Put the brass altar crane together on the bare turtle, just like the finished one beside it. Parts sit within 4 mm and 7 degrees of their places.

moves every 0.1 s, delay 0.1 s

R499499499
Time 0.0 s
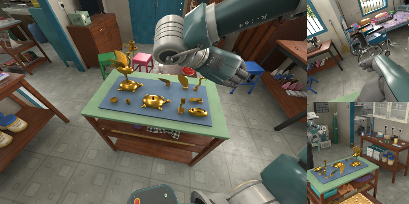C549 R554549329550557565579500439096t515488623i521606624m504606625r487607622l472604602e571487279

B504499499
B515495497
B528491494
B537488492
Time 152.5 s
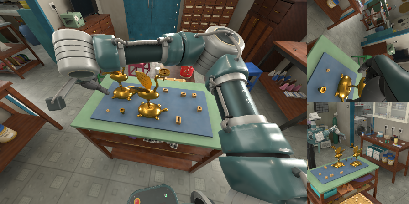C549 R446575330518591538409500542045t515506625i515587625m507544574r490540566l478539560e539536322

R502552514500500500500
R502552514
R502552515
R502551514
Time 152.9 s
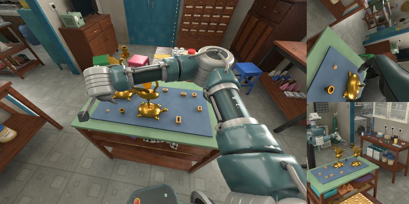C549 R447597336518591537410500543045t515506625i515587625m507544574r490540566l478539560e542548324

R503551514e505526500
R503549514
R503540513
R502529509
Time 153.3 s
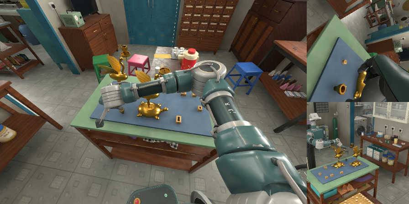C549 R448617343518591537410500543045t515506625i515587625m507544574r490540566l478539560e543559324

R502516504
hold
hold
R499499499
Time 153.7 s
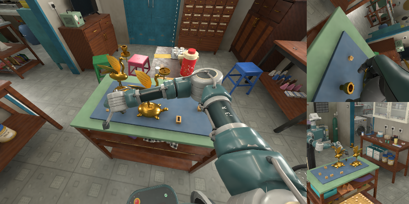C549 R449625346518591537410500543045t515506625i515587625m507544574r490540566l478539560e544564323

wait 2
R500502500t500502500i501498500
R501506502t500507500i501492500
R502509503t499511500i500489500
R502510503t499500500i500499500
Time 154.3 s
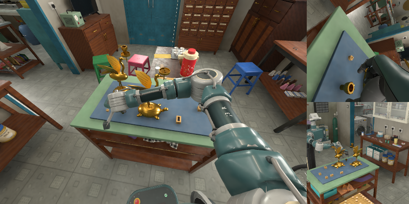C549 R449626346518591537410500543043t515507625i515586625m507544574r490540566l478539560e544564323

R502511503t500505500i500495500m500500499r500500499l500500499
R502512504t500499500i500498500m499500500r500501500l501500500e501502499
R502510504t501503500i500495500e500501499
R501508503t500504500m500500501e500503499
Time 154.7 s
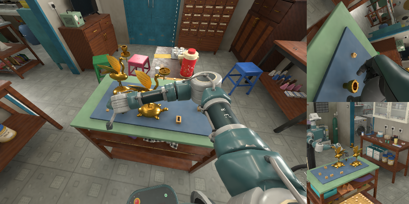C549 R450631348518591537410500543034t515513625i515579626m507544574r490540566l478539559e545567323

R501508501i500496499e501506499
R501506501t500509499i500491499m500500498r500500497l500501498
Rt500501500i500499500m499500500r500499500l500501500
Ri500503501m500500501
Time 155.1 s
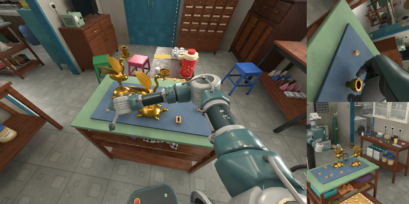C549 R451636349518591537410500543025t515518625i515573625m506544574r490541566l479539559e545569322

Rm500500501r500500501l500500501
hold
Rt500503500i500496500
R499500499t500507500i500494500
